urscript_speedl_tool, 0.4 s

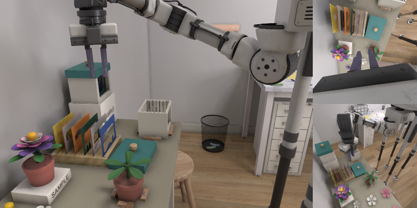R -154 141 608, 0 100 -1, 98 0 22, 20. Base. Camera 433, -1 36 93, 100 3 0

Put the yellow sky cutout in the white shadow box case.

speedl(in_tool([0.146, -0.165, 0.198, 0.02, 0.00, 0.57]), a=5)
rq_move(208)
set_base([0.000, 0.000, 0.000])
